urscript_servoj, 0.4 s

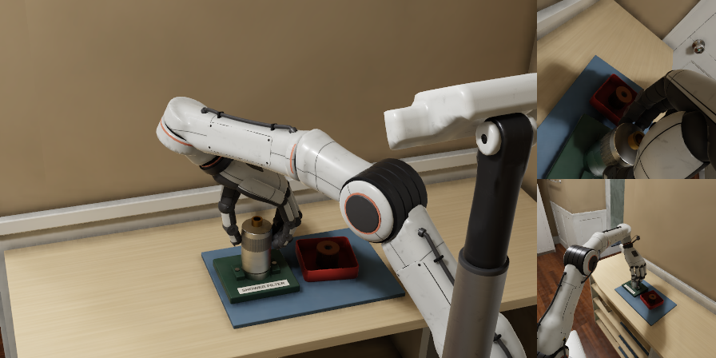R joints -36 39 61 -75 125 78, 625 262 120, -1 -1 -100, 7 -100 1, 55, tips 23 28 177, 30 105 178, 6 104 178, -18 97 172, -40 101 155. Torso joints 426. Base. Camera -756 548 1095, 84 -19 -52, -20 -98 3
servoj([-0.6327, 0.6821, 1.0647, -1.3134, 2.1897, 1.3535])
rq_move(152)
set_thumb([0.023, 0.028, 0.177])
set_index([0.030, 0.105, 0.178])
set_middle([0.006, 0.104, 0.178])
set_ring([-0.018, 0.097, 0.172])
set_little([-0.040, 0.101, 0.155])
set_torso([0.426])
set_base([0.000, 0.000, 0.0000])

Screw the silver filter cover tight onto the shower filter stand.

servoj([-0.6453, 0.4132, 1.4731, -1.1181, 1.5333, 1.2567])
rq_move(130)
set_thumb([0.022, 0.023, 0.177])
set_index([0.030, 0.110, 0.178])
set_middle([0.006, 0.110, 0.178])
set_ring([-0.018, 0.110, 0.172])
set_little([-0.040, 0.113, 0.155])
set_base([0.000, 0.000, -0.0002])
